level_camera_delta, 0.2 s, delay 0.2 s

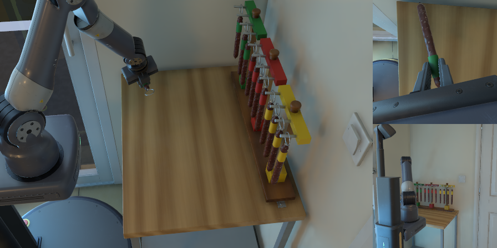R -143 990 1062, 6 93 37, 90 -21 39, 17. Base. Camera 1078, 1 75 66, 100 -1 0

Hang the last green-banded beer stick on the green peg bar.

R549468514483481477498
